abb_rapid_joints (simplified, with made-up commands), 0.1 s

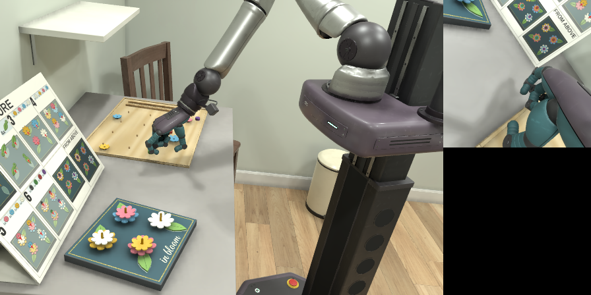R joints 76 71 38 108 1 -6 -75, 449 -226 869, 0 0 -100, 99 15 0, 29, tips 16 17 107, 16 77 107, 6 44 74, -10 40 66, -21 39 59. Torso joints 830. Base. Camera 660 720 1429, -33 -82 -48, -94 31 11
MoveAbsJ [75.7,71.0,38.0,107.7,0.9,-6.3,-74.8], v10, fine, tool0;
g_MoveTo 28.7;
Set_thumb [15.6,16.7,106.6];
Set_index [16.0,77.4,107.3];
Set_middle [6.0,43.5,73.9];
Set_ring [-9.6,40.4,66.2];
Set_little [-21.5,39.3,59.5];
Set_torso [829.9];
Set_base [0.0,0.0,0.0];

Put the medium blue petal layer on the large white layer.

MoveAbsJ [82.6,72.5,37.5,102.2,-1.4,-0.9,-75.1], v300, fine, tool0;
g_MoveTo 29.2;
Set_thumb [15.2,16.6,107.2];
Set_index [16.3,76.8,107.8];
Set_middle [6.1,43.8,73.2];
Set_ring [-9.7,40.4,65.4];
Set_little [-21.1,39.2,58.9];
Set_base [-0.1,-0.1,0.0];
